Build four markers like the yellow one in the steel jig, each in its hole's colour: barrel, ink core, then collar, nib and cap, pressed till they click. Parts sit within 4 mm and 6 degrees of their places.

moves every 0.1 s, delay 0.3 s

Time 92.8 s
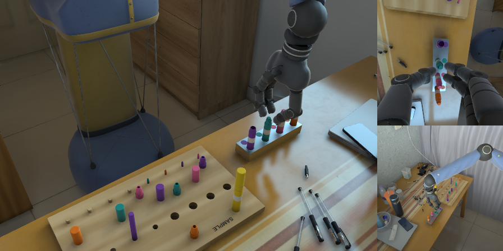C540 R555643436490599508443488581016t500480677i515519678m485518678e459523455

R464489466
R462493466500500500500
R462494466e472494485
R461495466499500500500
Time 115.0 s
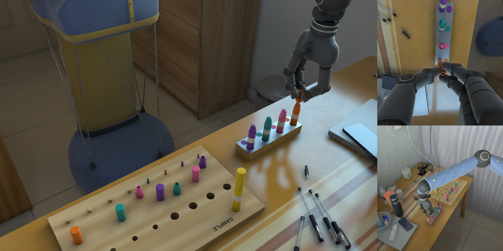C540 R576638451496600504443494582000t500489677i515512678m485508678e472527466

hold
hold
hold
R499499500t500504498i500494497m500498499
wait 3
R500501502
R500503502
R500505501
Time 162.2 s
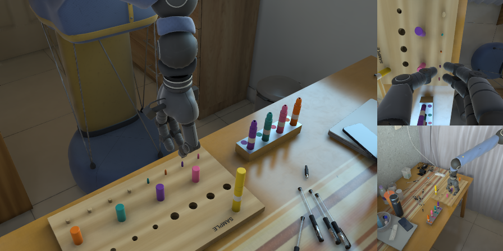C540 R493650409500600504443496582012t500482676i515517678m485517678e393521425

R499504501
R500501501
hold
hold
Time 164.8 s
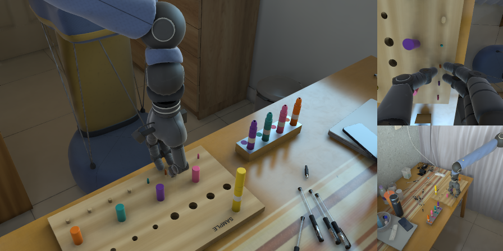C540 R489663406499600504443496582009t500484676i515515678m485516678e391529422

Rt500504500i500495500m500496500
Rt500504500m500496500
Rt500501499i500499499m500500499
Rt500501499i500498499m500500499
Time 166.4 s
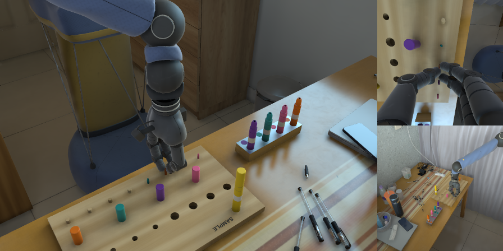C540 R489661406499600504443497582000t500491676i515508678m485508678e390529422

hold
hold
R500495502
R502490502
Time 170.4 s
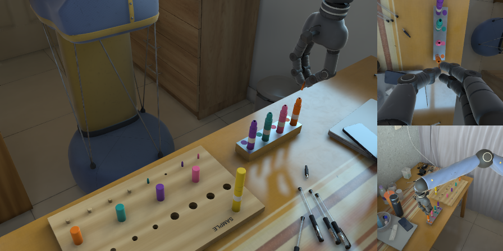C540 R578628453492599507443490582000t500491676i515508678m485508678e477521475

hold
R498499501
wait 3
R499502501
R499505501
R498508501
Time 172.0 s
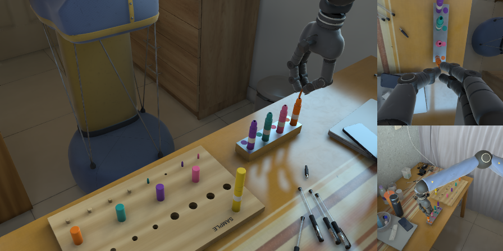C540 R577634453492599507443490582000t500491676i515508678m485508678e476524473

R500500502
hold
hold
R499497501
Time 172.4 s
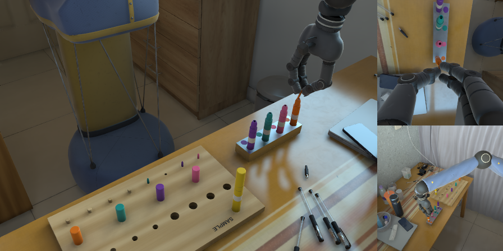C540 R577635453492599507443490582000t500491676i515508678m485508678e476524472

R499494501
R499490501
R500487501
R500487501
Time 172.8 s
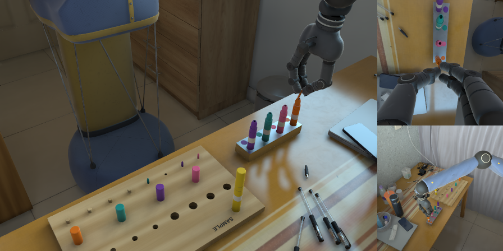C540 R577635453492599507443490582000t500491676i515508678m485508678e476524473

R500489502
R499491501
R499493501
hold
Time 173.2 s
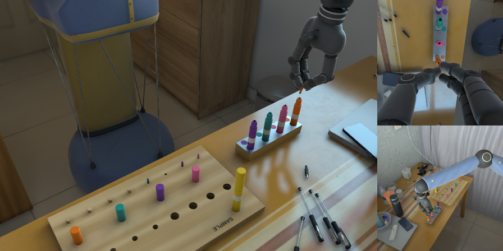C540 R578630453492599507443490582000t500491676i515508678m485508678e476522474

R500498501
R500498501
hold
hold
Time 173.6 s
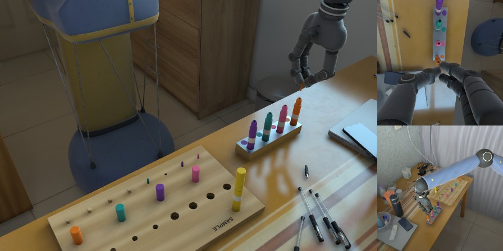C540 R578628453492599507443490582000t500491676i515508678m485508678e476521474

hold
R500502501
R500505501
R500508502
R500508501
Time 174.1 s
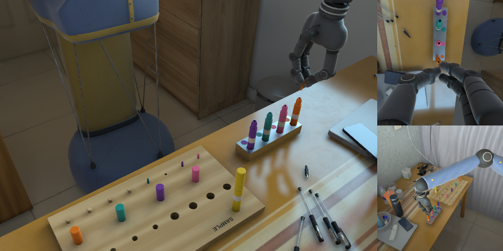C540 R578628453492599507443490582000t500491676i515508678m485508678e476521475

R500508501
R500507501
R499505501
R499504501
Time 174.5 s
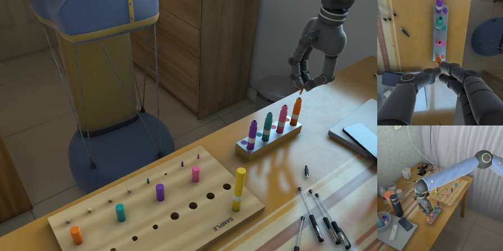C540 R578632453492599507443489582000t500491676i515508678m485508678e477523474

R499503501
R499503502
hold
hold
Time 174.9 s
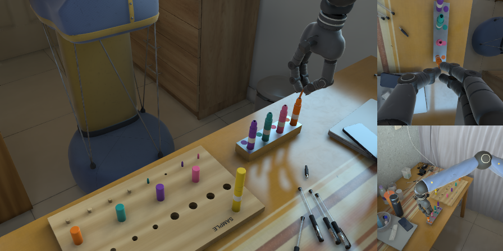C540 R578634453492599507443490582000t500491676i515508678m485508678e477524473

R500499501
hold
hold
R499501501
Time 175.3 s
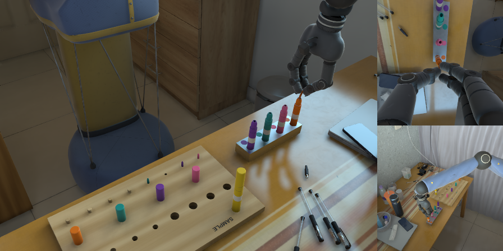C540 R578635453492599507443490582000t500491676i515508678m485508678e477525473

R499503501
R499503501
R499502501t500502499i500498499
Rt500501500i500499500
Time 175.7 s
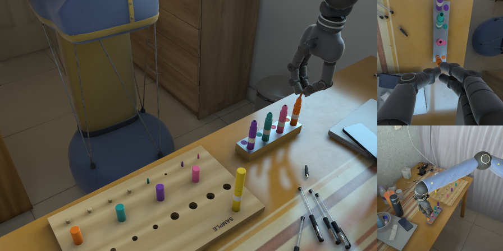C540 R578636453492599507443490582000t500491676i515508678m485508678e477525473

Rt500499500i500501500m500501500
Rt500498500i500502500m500503500
Rt500496500i500503500m500504500
Rt500495500i500504500m500505500
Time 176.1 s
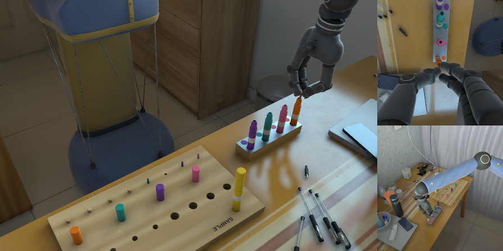C540 R578637453492599507443490582000t500491677i515509678m485508678e477526472

Rt500494500i500506500m500506500
hold
Rt500497500
Rm500502501
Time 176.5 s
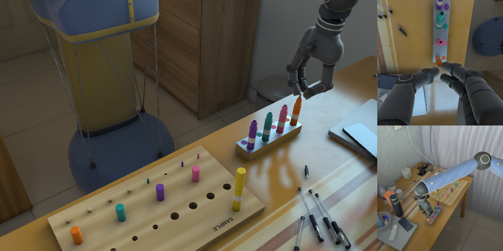C540 R578637453492599507443490582004t500486677i515512678m485512677e477526472

hold
R499499500501500502500
R499499499501500504500
R499500499501500504500
R499499501501499503500
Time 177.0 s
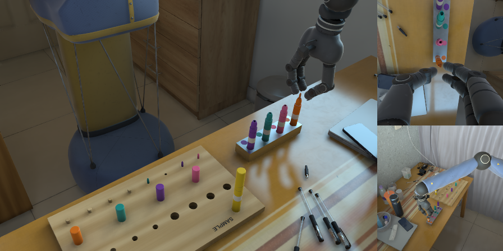C540 R578637453492599507443490582012t500482677i515516678m485516678e477526472

hold
R499499501500500501500
hold
hold
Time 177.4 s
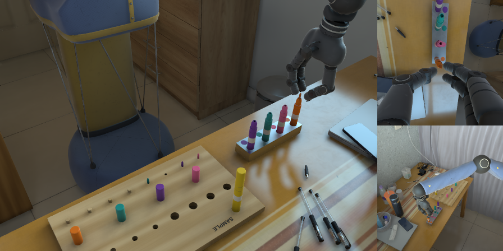C540 R578637453487599509444485581012t500482677i515516678m485517678e482528478

hold
hold
hold
hold
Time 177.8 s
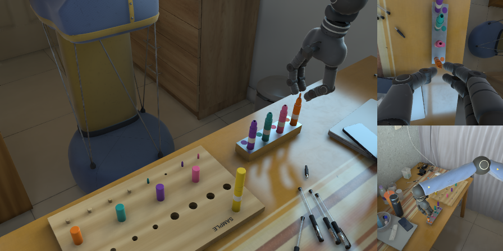C540 R578637453486599509444484581012t500482677i515516678m485517678e483529479

R498499501
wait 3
Rt500505500i500494500m500494500
hold
Rt500505500i500494500m500494500
Rt500505500i500494500m500494500
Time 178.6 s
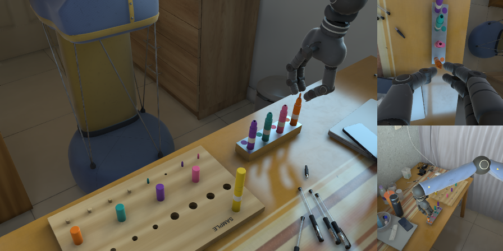C540 R578637453486599509444484581012t500482677i515516678m485516678e483529479

Rt500505500
Rt500504498i500496498m500496498
Rt500509496i500492496m500493497
Rt500514493i500488494m500490495
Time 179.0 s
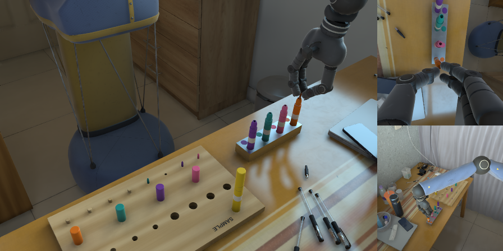C540 R578637453486599509444484581000t500489677i515509679m485509679e483529479

Rt500514493i500488494m500490495
R499501501i500486494
R499504501
R499506501
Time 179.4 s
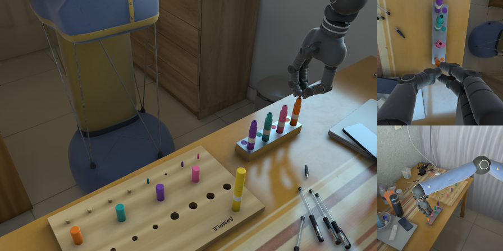C540 R578637453486599509444484581000t500492675i515507678m485504676e483529479

R499507501
R499507501
hold
hold
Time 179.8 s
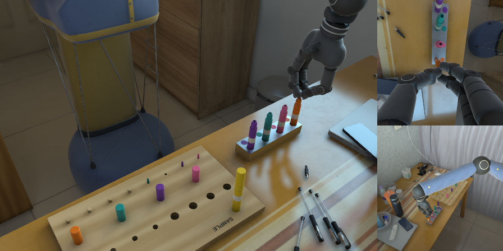C540 R578638453486599509444485581000t500493675i515507678m485503676e483530479

hold
R499502502
R499499502t500509496i500490496m500494497
R499497501t500503499i500497499m500498499
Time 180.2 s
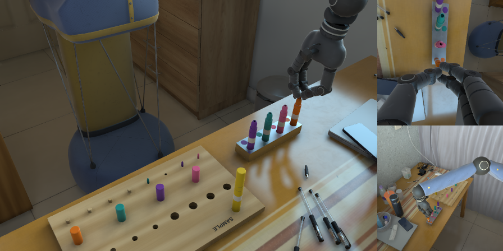C540 R578639453486599509444485581000t500493675i515507678m485503676e484530479

R499496501t500499500i500501500m500501500
R498496501t500498500i500502500m500502500
Rt500497500i500503500m500503500
Rt500496499i500503499m500504500
